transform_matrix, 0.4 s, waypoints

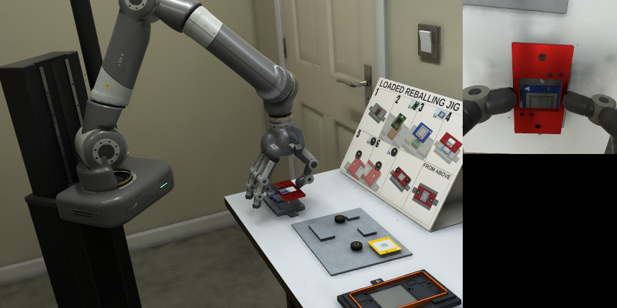R 497 191 64, 1 0 -100, -70 -71 0, 46, tips 0 -36 159, 30 96 176, 0 34 161, -30 96 176. Base. Camera 1036 -916 644, -50 79 -35, 86 49 -13
matrix: 0.712 -0.702 0.005 0.497 -0.702 -0.712 0.000 0.191 0.004 -0.004 -1.000 0.064; gripper: 0.046; thumb: 0.000 -0.036 0.159; index: 0.030 0.096 0.176; middle: 0.000 0.034 0.161; ring: -0.030 0.096 0.176
base: 0.000 0.000 0.000

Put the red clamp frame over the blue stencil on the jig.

matrix: 0.715 -0.699 -0.003 0.469 -0.699 -0.715 0.000 0.214 -0.002 0.002 -1.000 0.064; gripper: 0.031; thumb: 0.000 -0.029 0.156; index: 0.030 0.095 0.176; middle: 0.000 0.024 0.157; ring: -0.030 0.095 0.176
